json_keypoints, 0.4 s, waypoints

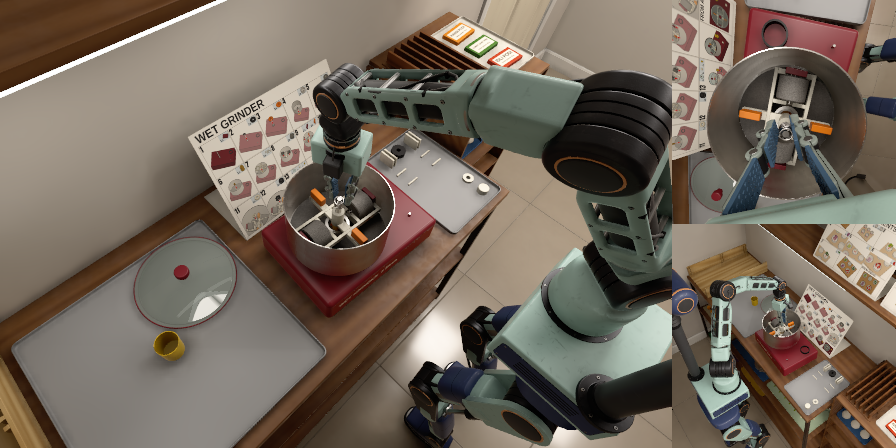R 506 165 243, 3 -10 -99, -91 -41 1, 21. Base. Camera 158 552 926, 37 -40 -84, -69 -72 4
{"arm": {"points": [502.1, 176.8, 361.9, 524.7, 173.3, 242.4, 487.3, 156.7, 242.8]}, "base": [0.0, 0.0, 0.000]}

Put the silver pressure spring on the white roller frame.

{"arm": {"points": [501.7, 179.0, 349.4, 519.3, 174.0, 229.8, 491.8, 161.7, 230.1]}, "base": [0.0, 0.3, 0.000]}
